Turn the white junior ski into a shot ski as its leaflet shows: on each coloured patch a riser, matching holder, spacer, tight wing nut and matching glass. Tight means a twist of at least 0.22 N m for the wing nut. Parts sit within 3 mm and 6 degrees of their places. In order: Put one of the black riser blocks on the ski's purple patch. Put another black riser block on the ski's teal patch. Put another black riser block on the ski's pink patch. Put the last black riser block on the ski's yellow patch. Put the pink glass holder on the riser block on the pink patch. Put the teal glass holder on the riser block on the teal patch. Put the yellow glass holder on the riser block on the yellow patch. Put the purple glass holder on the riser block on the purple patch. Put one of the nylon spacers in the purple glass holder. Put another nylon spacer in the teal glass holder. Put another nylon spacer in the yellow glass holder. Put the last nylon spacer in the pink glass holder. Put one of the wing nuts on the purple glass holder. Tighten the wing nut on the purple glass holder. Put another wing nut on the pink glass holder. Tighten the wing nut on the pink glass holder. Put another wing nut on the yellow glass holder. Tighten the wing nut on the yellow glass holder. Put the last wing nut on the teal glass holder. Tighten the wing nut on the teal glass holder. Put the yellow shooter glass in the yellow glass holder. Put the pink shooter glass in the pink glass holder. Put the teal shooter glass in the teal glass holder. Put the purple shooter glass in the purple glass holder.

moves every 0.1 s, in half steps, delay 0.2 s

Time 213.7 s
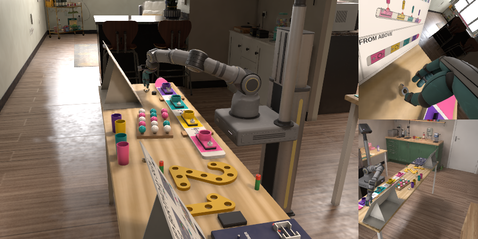C521 R457641729500600502465498594023t513521605i518557606m503557606e520586646

R500520500t500506500i500494500m500494500
R500512500t500506500i500494500
Rt500506500i500493500m500494500
Ri500493500m500494500
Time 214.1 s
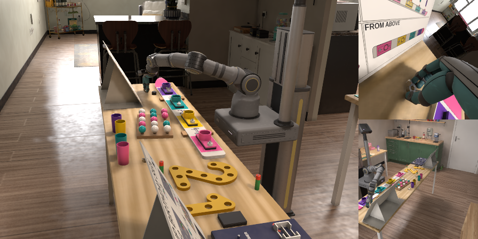C521 R457646729500600502465498594015t513525605i518553606m503553606e520589646

Rt500500499i500499499m500494499
Rt500504499i499495498m500499499
Rt500509498i499493498m500499499
Rt501514497i499491498m500499499
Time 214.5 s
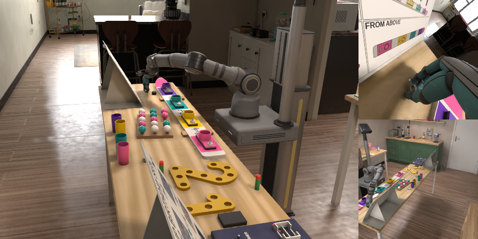C521 R457646729500600502465498594011t513525605i518551606m503548606e520589646

R500488500500496500500t501515496i499490497m500497499
R500466500500490500500
R504434492500478500500
R509404480500466500500m501496498e536428493
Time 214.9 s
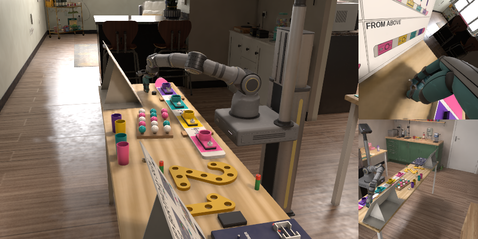C521 R457646729500600502464498593009t512527605i518550606m503549606e520589646

R519390455500452500500e555408480
R528394429500446500500
R539416403500442500500
R547442385500440500500
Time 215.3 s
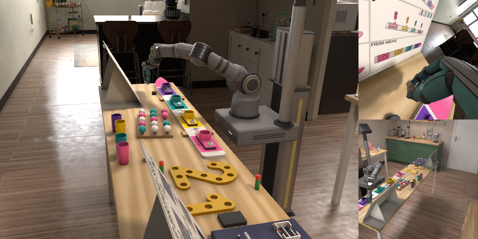C521 R459631725499600502447498585009t512527605i517550606m504548605e524579645

R552466372498438500500
R556484368498438498500
R556494366498440498500e628426498
R556498366500440498500e626440510
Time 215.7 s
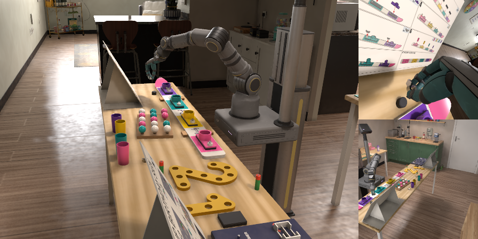C521 R466621707498600502422497562009t512527605i517550606m504548605e541561638

R554502366500440498500t503513495m500498499e619452518
R554504368498440498500e604468509
R554506368498440498500e588484489
R554504368498440498500
